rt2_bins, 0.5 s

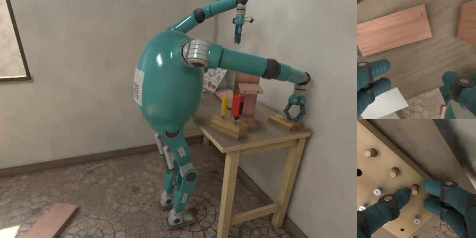R 602 -326 813, 0 1 -100, 79 -61 0, 14, tips 0 -16 145, 12 15 146, -12 15 146. L 464 79 1210, 2 0 -100, -54 -84 -1, 57, tips 0 38 145, 12 -37 146, -12 -37 146. Base. Camera -465 -1136 1325, 36 84 -41, 92 -39 1

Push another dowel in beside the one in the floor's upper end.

0 128 128 128 128 128 128 246 128 132 128 128 124 128 128 125 128 128 128 128 128 128 128 137 128 128 128 128 128 128 128 128 128 128 128 128
